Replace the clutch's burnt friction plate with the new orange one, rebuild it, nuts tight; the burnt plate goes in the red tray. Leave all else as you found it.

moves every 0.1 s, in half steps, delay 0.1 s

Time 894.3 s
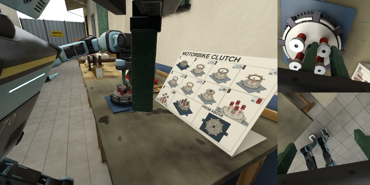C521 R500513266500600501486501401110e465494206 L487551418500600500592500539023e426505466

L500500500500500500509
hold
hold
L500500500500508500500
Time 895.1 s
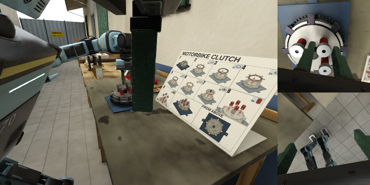C521 R500513266500600501486501401110e465494206 L487551418500600500600500506032e426506466

L500500500498614500500
L500500500498612500500e500502500
L500500500500612500500
L500500500500612500500
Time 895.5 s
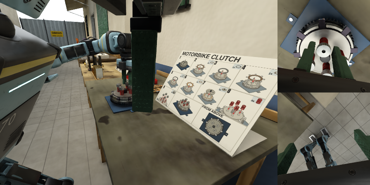C521 R500513266500600501486501401110e465494206 L487551418500600500571500430032e426507466

L500500500500614500500
L500500500500612500500e502506500
L500500500500612500500
L500500500500612500500e500500500
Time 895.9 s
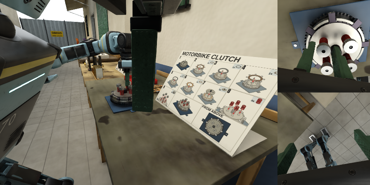C521 R500513266500600501486501401110e465493206 L487551418500600500496500400032e426508466

L500500500498612500500
L500500500498612500500
L500502502500612500500e502508500
L500500500500612500500
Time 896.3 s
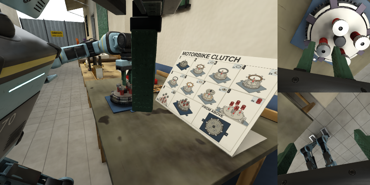C521 R500513266500600501486501401110e465493206 L487551418500600500423500436032e427510466

L500500498500612500500e502504500
L500500500500612500500
L500500500500614500500e502504500
L500500500498614500500
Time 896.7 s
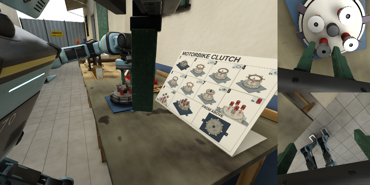C521 R500513266501600501486501401110e465493206 L487551418500600500401500514032e427511466

L500500500498612500500e502502500
L500500500500612500500
L500500500500612498500
L500500500498612500500e498504502
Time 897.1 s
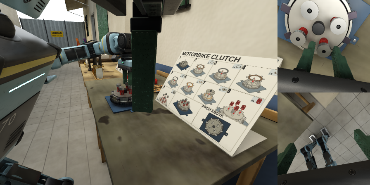C521 R500513266500600501486501401110e465493206 L487551418500600500445500583032e427512466

L500500502498612500500
L500500500500606500500
L500500500500566500500
L500500500500524500500
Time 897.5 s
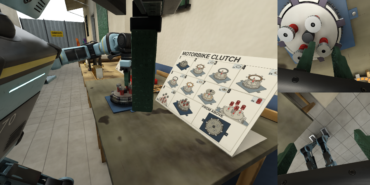C521 R500513266500600501486501401110e465494206 L487551418500600500523500597032e428513466

hold
L500500500500500500478
hold
hold
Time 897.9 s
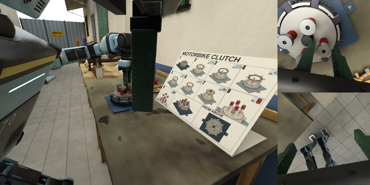C521 R500513266500600501486501401110e465494206 L487551418500600500533500594025e428513466

hold
L500500500500492500500
L500500500500454500500e498490500
L500500500500412500500
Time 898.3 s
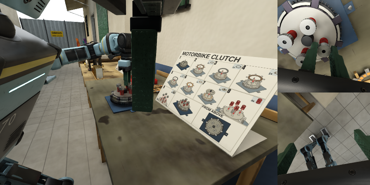C521 R500513266500600501486501401110e465494206 L487551418500600500531500595023e428513466

L500500500500392500500
L500500500502388500500
L500500500502386500500e500492500
L500500500502386500500
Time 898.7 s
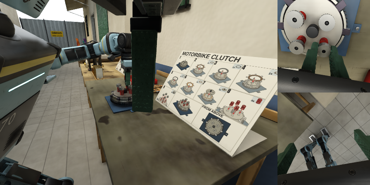C521 R500513266500600501486501401110e465493206 L487551418500600500460500592022e427513466

L500500500502386500500
L500500500502388500500e500492500
L500500500502388502500
L500500500500388502500
